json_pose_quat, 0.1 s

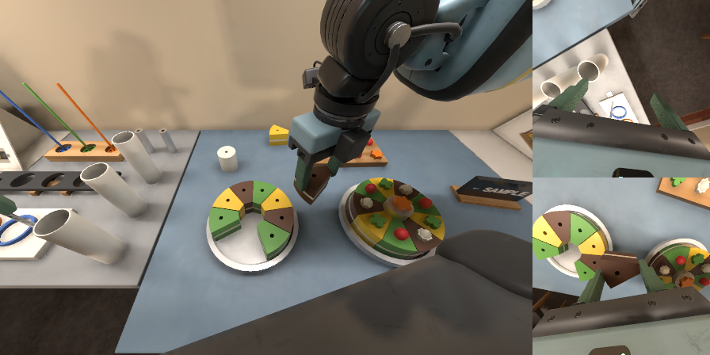R 387 -166 141, 0 0 -100, 22 -97 0, 59. L 380 308 194, -1 0 -100, -58 81 0, 110. Base. Head -16 50. Camera 214 -21 382, 62 -18 -77, -28 -96 0
{"right": {"position": [0.387, -0.166, 0.141], "rotation": [0.000, -0.994, -0.113, -0.002], "gripper": 0.059}, "left": {"position": [0.380, 0.308, 0.194], "rotation": [0.004, 0.306, -0.952, 0.000], "gripper": 0.110}, "base": [0.000, 0.000, 0.000], "head": [-0.281, 0.871]}

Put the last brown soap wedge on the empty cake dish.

{"right": {"position": [0.376, -0.099, 0.141], "rotation": [0.006, -0.983, -0.182, 0.000], "gripper": 0.053}, "left": {"position": [0.380, 0.309, 0.194]}}
